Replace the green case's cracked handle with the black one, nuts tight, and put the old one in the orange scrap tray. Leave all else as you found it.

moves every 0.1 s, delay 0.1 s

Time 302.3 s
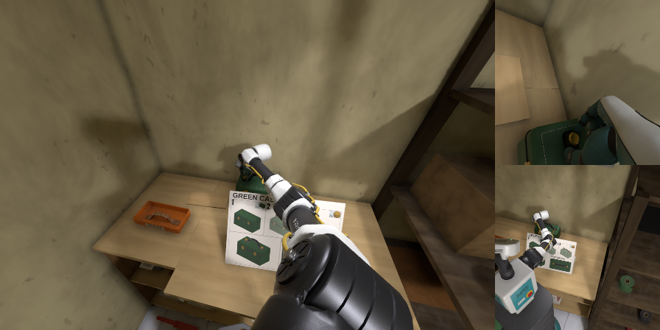C537 R494650432500600501442500582015t515526625i515568625m507544572r490541564l479539558e532597336 E446537

R500498498t500506500i500494500r500499501
R500499498i501490500
Rt500506500i500494500
R500499498500501500500t500505500i500499500
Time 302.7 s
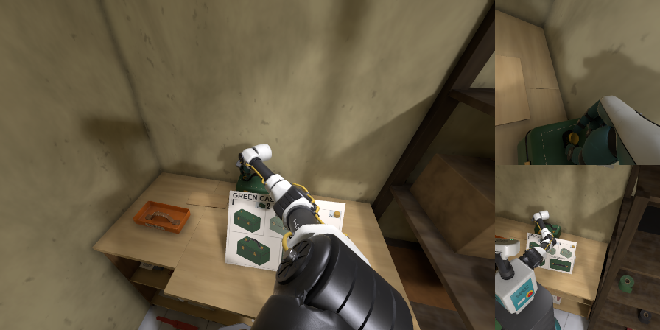C537 R494650432500600501442499581008t515530625i515563626m507544574r490540566l478539560e532596336 E446537

Rt500503499i501495499
Rt501508497i502489497m500500498r500500498l501500498
R500498498500503500500t501513496i502484495m500500497r500500497
R500498498500515500500t502514495i503483494m500500497l501500497
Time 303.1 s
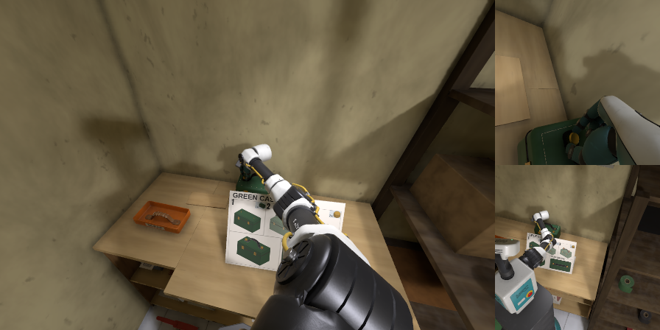C537 R494651432500600500443500582006t515532624i516562626m507544573r490540565l479539559e532597336 E446537

R500498498500528500500t501512496i502486495m500500497r500500497l501500497
R500498498500538500500t501506498i501493498m500500497r500500497
R500498498500545500500t501507498i501492497m500500497l500500498
R500498498500549500500t501509498i501490497m500500497r500500497l500500498
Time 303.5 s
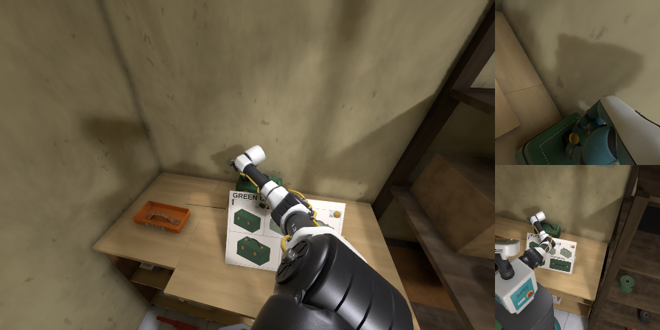C537 R494651432499600500477500597006t515531624i515561626m507544570r490540561l479539556e530601333 E446537

R500498498500551500500t501511497i502488496m500500497l500500498
R500497498500547499500t501513497i502487496m500500497r500501497l500501498
R500498498500539499500t502514496i503486496m500500497l500501498
R500498499500532499500t502515495i502486495m500500497r500501498
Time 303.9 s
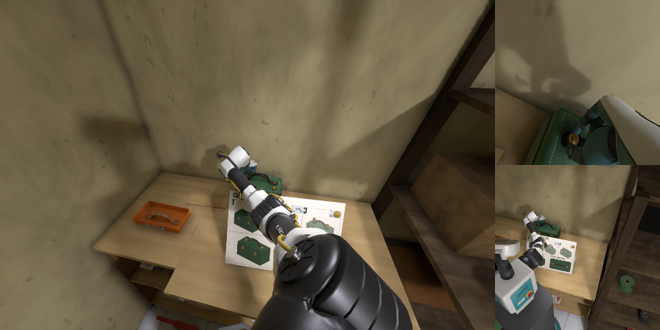C537 R494651433499600500540500592006t515531624i516560625m507544566r490540558l479540553e515602333 E446537

R501498499500528499500r500501498l500501498
R500497498500520499500m500501498r500501499
Ri502488496l500501499
R500497497500502500500r500502499
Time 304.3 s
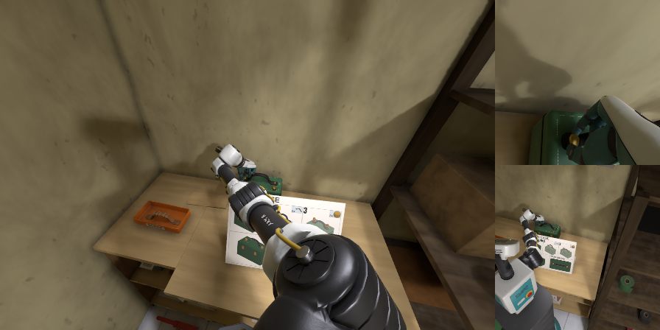C537 R494651433500600500567500574006t514531624i516560625m507545563r490541557l478541551e501593336 E446537

hold
hold
Rt504511497i502490497
R500497498t503507499i501494499
Rt503506499i501495499m500500501r500500501
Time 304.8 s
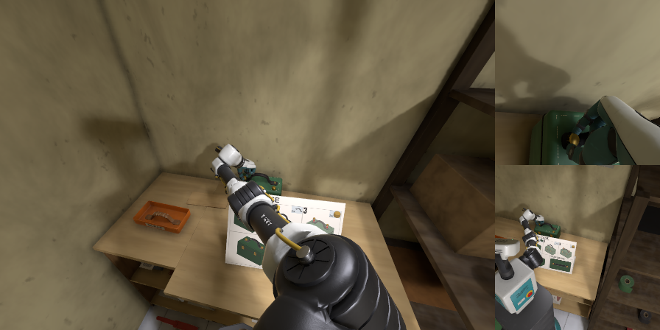C537 R494651433500600500568500574007t514531624i516560625m507545563r490543556l478542551e500592336 E446537

Rt501503499i500498499r500500501
R500498498500499500500t500500499i500500499m500500499r500500499
R500498498500491500500t500498500i500502500m500500499r500500499
R501498498500481500500t500496500i500504500
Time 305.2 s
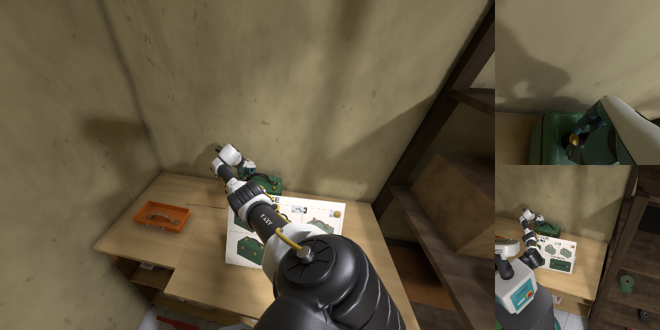C537 R494651433500600500567500574008t514530624i516561625m507545563r490543556l478542551e500592336 E446537

R502498497500474500500t500496500i499504500
R502497497500468500500t500498500i499504500m500500502r500499502l500499501
R501497497500460500500m500499506r500497503
R500497498500454501500t501500500i500502500m500497506r500498506l501498505
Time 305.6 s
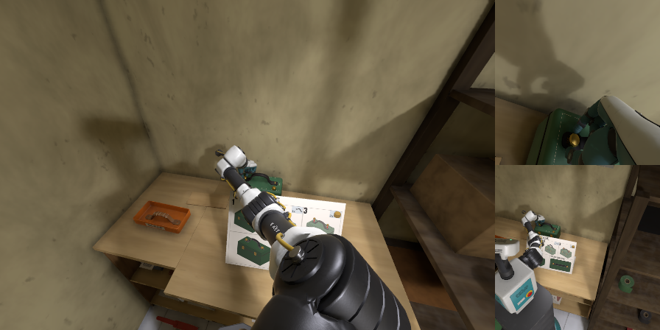C537 R494651433500600500541500591014t514526624i515565625m507545563r490543556l478541551e512601333 E446537

R500498498500450501500m499500505r500499504l501499504
R500497498500451501500m499501504r500500503l501498504
R500497498500455501500m499501504r500500502l500500504
R500497499501460501500m500500502l500500504
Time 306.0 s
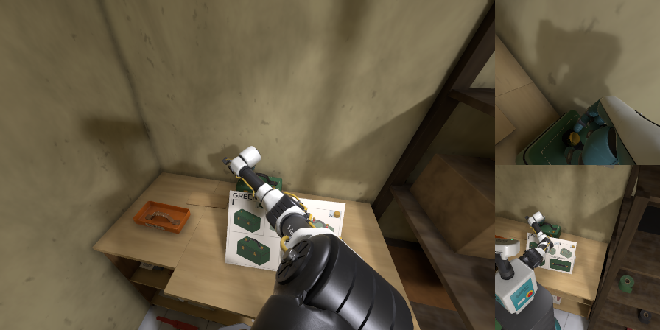C537 R494651432501600500479500598015t515526624i515568626m506544569r491540561l479539556e529601333 E446537

R500497499501471501500m500500502r500500502
Rm500500502r500500502
hold
Rm500500502r500500502
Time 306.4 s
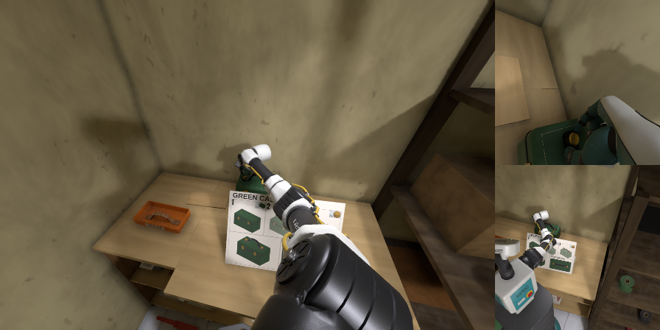C537 R494651432500600501443499582015t515526624i515568626m506544572r491540564l478539559e532597336 E446537

R501498498500500500500
Rm500500501
hold
Rt500507500i500491500
Rt500502500i500497499
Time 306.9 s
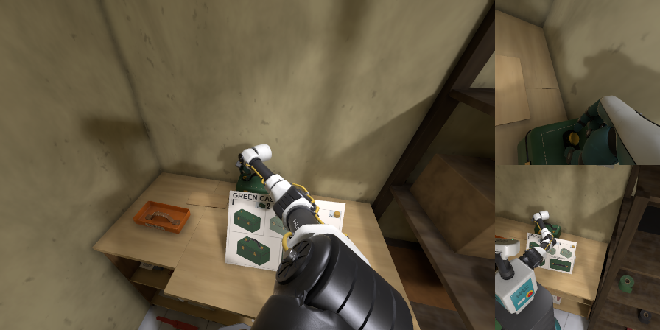C537 R494651432500600500442500582014t515526624i515568626m506544574r491540566l478539560e532597336 E446537

R500498498t500501500i500498500
R500498498500501500500t500504500i500499500
Rt500504500i500501500
hold
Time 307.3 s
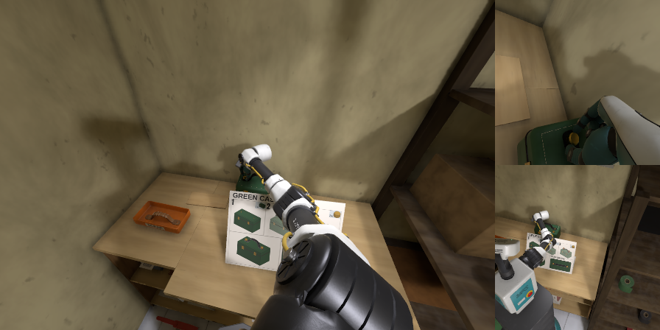C537 R494651432500600500443500582009t515530624i515564626m506544574r491540566l478539560e532597336 E446537

R500498498500505500500t500503499i500495499
R500498498500518500500t501508498i501489498m500500498r499500498l500500498
R499498498500530500500t501511496i502486496m500500497r500500497l501500497
R499498498500539500500t501512496m500500497
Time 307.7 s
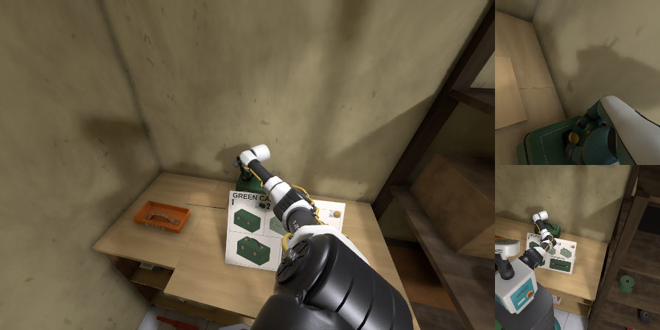C537 R494651432500600500455500590006t515532624i515562625m506544573r490540565l478539559e532598335 E446537

R500498499500545500500t502512496i502488496m500500497r500500497l501501497
R500498499500550500500t503513496i502488496m500500497r500500497
R500497498500551499500m500500497l500500498
R500497498500546499500m500500497r500500497l500500498
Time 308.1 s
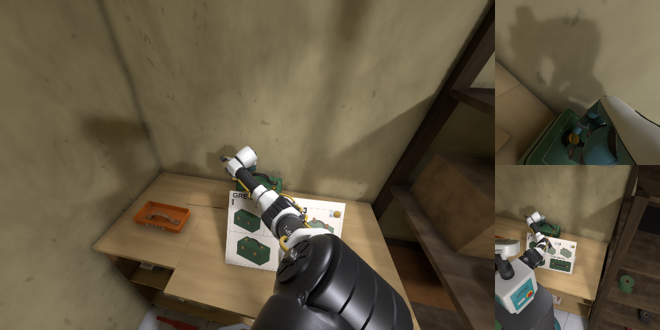C537 R494651433499600500514500599006t514532624i516560625m506544570r490540561l479540555e523603332 E446537

R500497499500537499500
R500497499500531499500t504513496m500500497r500501497l500501498
R500497499500527499500
R500497498500517500500
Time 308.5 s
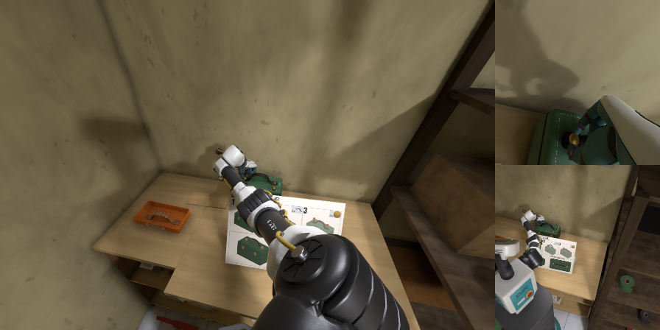C537 R494651433500600500559500580006t513531624i516560625m506544566r491541558l479541553e506597334 E446537

R500497498500507500500t505514496i501490497m500500497r499501499l500501498
hold
hold
Rm500501499r500501499
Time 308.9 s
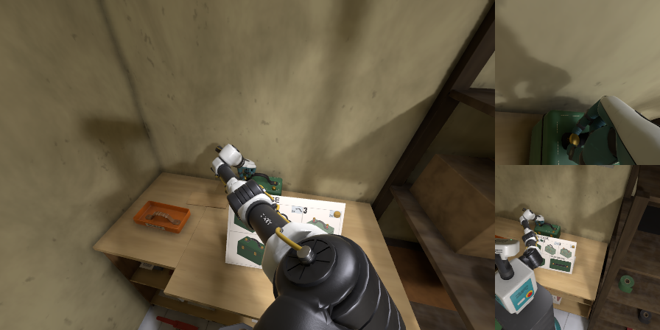C537 R494651433500600500568500574006t513531624i516560625m507544563r490542557l478542551e500591336 E446537

Rt503507498i501495498
Rt499500500i500499500m500500501r500499500
R500497498500494500500t500498500i500502500r500499501
R500497498500484500500t500496500i500504500
R501498497500476500500
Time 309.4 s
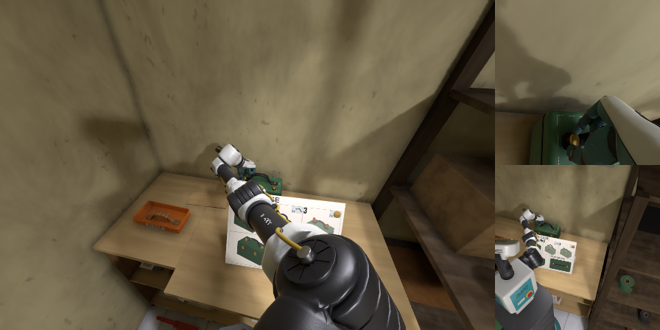C537 R494651433500600500566500575008t513530624i515561625m507545564r490541556l478542551e500592336 E446537

R502497497500472500500
R501497497500464500500t501499500i500503500m500500502r500500503l501498502
R500497498500456500500i499503500m500501504r500499503l501498505
R500497498500451501500t501500500m500499504l500499504
